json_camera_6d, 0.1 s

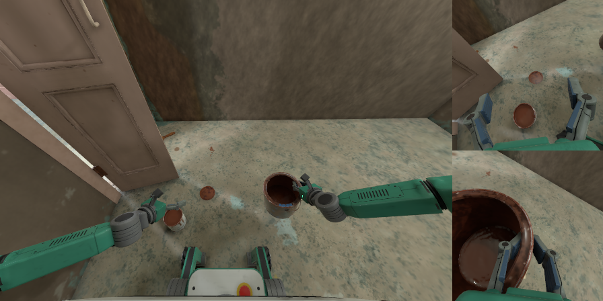R 342 160 729, -7 -16 99, 96 -26 3, 9. L -238 202 657, 27 -15 95, 94 25 -23, 116. Base. Head 0 48. Camera 1017, 0 -66 -75
{"right": {"position": [0.342, 0.160, 0.729], "rotation": [-0.254, -0.953, -0.168, 0.965, -0.261, 0.025], "gripper": 0.009}, "left": {"position": [-0.238, 0.202, 0.657], "rotation": [0.207, -0.957, -0.205, 0.940, 0.252, -0.228], "gripper": 0.116}, "base": [0.000, 0.000, 0.000], "head": [0.002, 0.839]}

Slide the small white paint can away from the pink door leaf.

{"right": {"position": [0.342, 0.158, 0.725], "rotation": [-0.232, -0.958, -0.169, 0.969, -0.243, 0.046], "gripper": 0.001}, "left": {"position": [-0.238, 0.202, 0.656], "rotation": [0.206, -0.956, -0.207, 0.940, 0.252, -0.228], "gripper": 0.116}, "base": [-0.001, 0.005, 0.083], "head": [0.003, 0.839]}
